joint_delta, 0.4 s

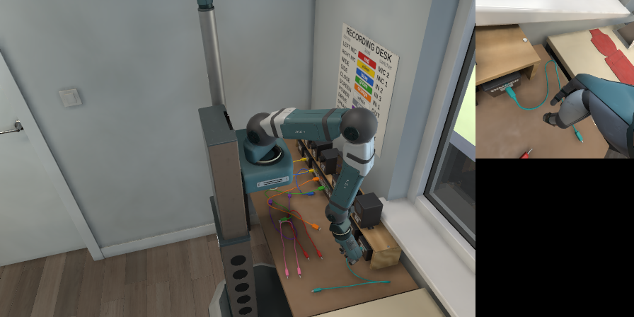R joints 50 64 128 -29 21, 295 -237 92, -2 36 -93, 36 -87 -35, 11, tips 15 29 125, 15 65 126, 6 43 74. Torso joints 804. Base. Camera -178 -996 1219, 11 79 -60, 97 -21 -9

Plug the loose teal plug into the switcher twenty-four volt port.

R499485446647344499t500500500i499500500m500500500 B500500500
